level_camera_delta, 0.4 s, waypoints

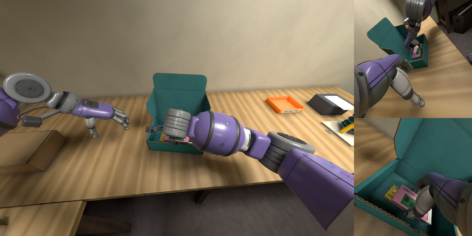R -6 437 316, 0 100 0, 9 0 100, 53, tips 16 10 124, 21 78 125, 4 78 125, -12 77 122. L -242 346 269, 0 100 0, -92 0 -39, 90, tips 15 6 124, 21 -99 125, 4 -99 125, -12 -100 121. Base. Head 0 46. Camera 475, 0 72 69, 100 0 0

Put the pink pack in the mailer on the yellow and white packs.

R501501500500500500504t500498500i500502500m500502500r500503500 L500500500500500500501t500500500i501499500m500500500r500500500 B500500500 E500500
